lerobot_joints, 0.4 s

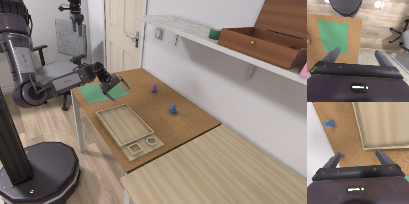R joints -7 36 -20 112 -2 -63 -39, 508 -265 124, 61 -17 -78, -76 17 -63, 110. L joints 136 46 -128 116 -74 26 153, 433 223 362, 0 0 -100, 0 100 0, 110. Torso joints 829. Base. Camera 51 -1122 709, 54 64 -54, 80 -58 11
{"right_j1.pos": -7.1, "right_j2.pos": 36.0, "right_j3.pos": -20.2, "right_j4.pos": 112.1, "right_j5.pos": -1.5, "right_j6.pos": -63.4, "right_j7.pos": -39.1, "right_grip.pos": 100, "left_j1.pos": 136.1, "left_j2.pos": 46.1, "left_j3.pos": -128.2, "left_j4.pos": 116.4, "left_j5.pos": -74.5, "left_j6.pos": 25.9, "left_j7.pos": 153.4, "left_grip.pos": 100, "t1.pos": 829.5, "forward.pos": 0.0, "left.pos": 0.0, "turn_left.pos": 0.0}

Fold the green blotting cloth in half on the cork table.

{"right_j1.pos": -0.4, "right_j2.pos": 21.0, "right_j3.pos": -18.3, "right_j4.pos": 106.0, "right_j5.pos": -3.6, "right_j6.pos": -78.0, "right_j7.pos": -51.0, "right_grip.pos": 100, "left_j1.pos": 136.0, "left_j2.pos": 46.2, "left_j3.pos": -128.2, "left_j4.pos": 116.5, "left_j5.pos": -74.4, "left_j6.pos": 25.8, "left_j7.pos": 153.4, "left_grip.pos": 100, "t1.pos": 829.9, "forward.pos": 0.0, "left.pos": 0.0, "turn_left.pos": 0.0}
